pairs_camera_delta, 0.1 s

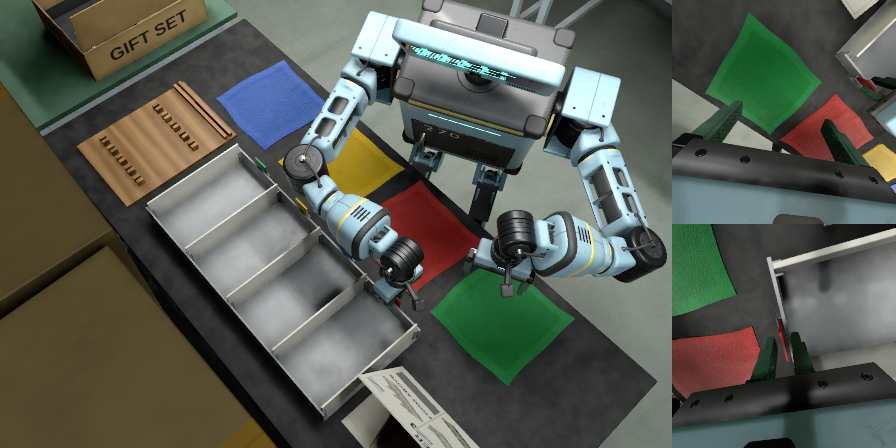R 138 174 1524, 0 49 87, -75 57 -32, 22. L 342 122 1395, 0 50 87, -93 -31 18, 110. Base. Camera 1479, 0 -50 -87

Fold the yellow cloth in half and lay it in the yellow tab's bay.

R: position x=+0 y=-2 z=-4 rotation rx=+0.1 ry=+0.0 rz=+0.0 | L: position x=-2 y=-2 z=+1 rotation rx=-0.3 ry=-0.3 rz=+0.2 | base forward=+0 left=+0 turn_left=+0.0
